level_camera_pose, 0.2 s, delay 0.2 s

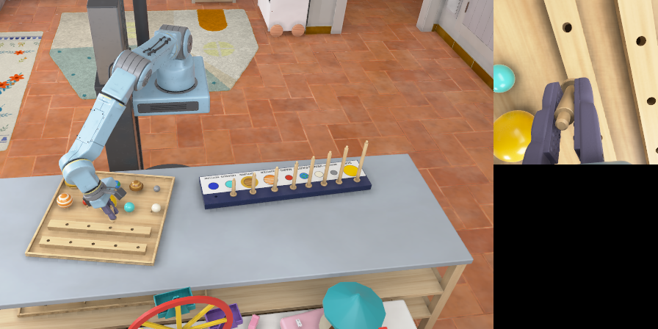R -354 1115 1044, 41 91 -6, -14 0 -99, 11. Camera 1199, 3 65 76, 100 -5 0
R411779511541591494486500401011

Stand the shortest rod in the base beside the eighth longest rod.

R431774521541591495488499401000
